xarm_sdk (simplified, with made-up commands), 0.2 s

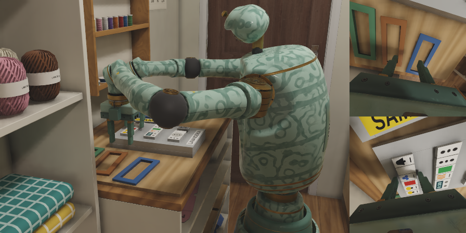R 561 83 74, 0 22 -98, -100 0 0, 53. L 497 321 107, 0 0 -100, -100 0 0, 53. Base. Camera 4 1291 532, 29 -90 -31, -95 -31 0
right.set_servo_cartesian([560.7, 83.2, 73.9, 179.8, 12.5, -90.2])
right.set_gripper_position(407)
left.set_servo_cartesian([497.3, 321.4, 107.1, 179.8, 0.1, -89.7])
left.set_gripper_position(406)
base.move(0.0, 0.0, 0.0)

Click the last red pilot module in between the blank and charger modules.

right.set_servo_cartesian([562.4, 75.1, 86.4, 179.7, 11.1, -87.7])
left.set_servo_cartesian([496.9, 321.2, 107.3, 179.9, 0.1, -89.7])
base.move(-0.1, 0.0, 0.0)
